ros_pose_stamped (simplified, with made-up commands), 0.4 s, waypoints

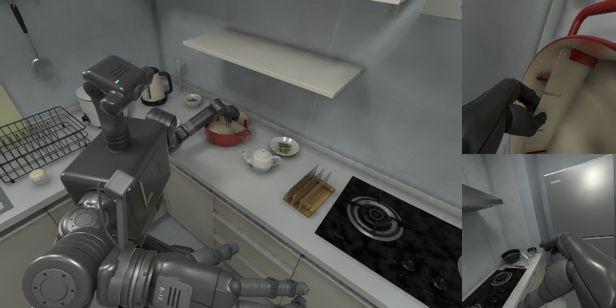R 408 -325 576, 67 54 -50, 74 -55 40, 96, tips 15 -12 123, 21 106 124, 4 106 125, -13 107 122, -28 104 102. L 195 755 68, -22 43 -88, -79 -60 -10, 0, tips 17 -45 122, 22 -58 125, 4 -55 123, -9 -38 58, -21 -38 54. Base. Camera 385 -479 907, -11 74 -66, 98 17 3
right_pose: {position: {x: 0.4083, y: -0.3248, z: 0.5757}, orientation: {x: -0.727, y: -0.473, z: -0.495, w: 0.051}}
right_gripper: {position: 0.0960}
right_thumb: {thumb_x: 0.0149, thumb_y: -0.0120, thumb_z: 0.1231}
right_index: {index_x: 0.0211, index_y: 0.1056, index_z: 0.1242}
right_middle: {middle_x: 0.0039, middle_y: 0.1063, middle_z: 0.1253}
right_ring: {ring_x: -0.0126, ring_y: 0.1067, ring_z: 0.1216}
right_little: {little_x: -0.0282, little_y: 0.1043, little_z: 0.1022}
left_pose: {position: {x: 0.1951, y: 0.7551, z: 0.0676}, orientation: {x: -0.873, y: 0.420, z: 0.197, w: 0.152}}
left_gripper: {position: 0.0000}
left_thumb: {thumb_x: 0.0169, thumb_y: -0.0446, thumb_z: 0.1219}
left_index: {index_x: 0.0217, index_y: -0.0576, index_z: 0.1253}
left_middle: {middle_x: 0.0039, middle_y: -0.0551, middle_z: 0.1229}
left_ring: {ring_x: -0.0094, ring_y: -0.0377, ring_z: 0.0584}
left_little: {little_x: -0.0212, little_y: -0.0380, little_z: 0.0543}
base: {forward: 0.0000, left: 0.0000, turn_left: 0.000}

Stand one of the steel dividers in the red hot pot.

right_pose: {position: {x: 0.4085, y: -0.3255, z: 0.5755}, orientation: {x: -0.728, y: -0.473, z: -0.493, w: 0.052}}
left_pose: {position: {x: 0.1955, y: 0.7546, z: 0.0674}, orientation: {x: -0.874, y: 0.418, z: 0.199, w: 0.149}}
left_gripper: {position: 0.0023}
left_thumb: {thumb_x: 0.0163, thumb_y: -0.0396, thumb_z: 0.1219}
left_index: {index_x: 0.0217, index_y: -0.0601, index_z: 0.1253}
left_middle: {middle_x: 0.0039, middle_y: -0.0591, middle_z: 0.1229}
left_ring: {ring_x: -0.0095, ring_y: -0.0377, ring_z: 0.0585}
left_little: {little_x: -0.0213, little_y: -0.0374, little_z: 0.0548}
base: {forward: 0.0000, left: 0.0001, turn_left: -0.001}
